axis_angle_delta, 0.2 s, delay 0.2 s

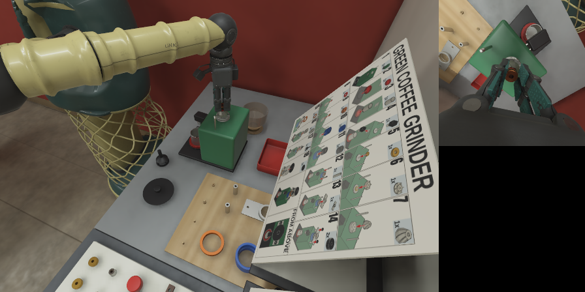R 647 -144 1014, 0 1 -100, -47 88 1, 22. Camera 878 -715 1491, -26 61 -75, 93 37 -2

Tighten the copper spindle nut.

position: 0.0 -0.1 0.0; rotation: 0.00 0.00 -1.00 43.0; gripper: 0.0
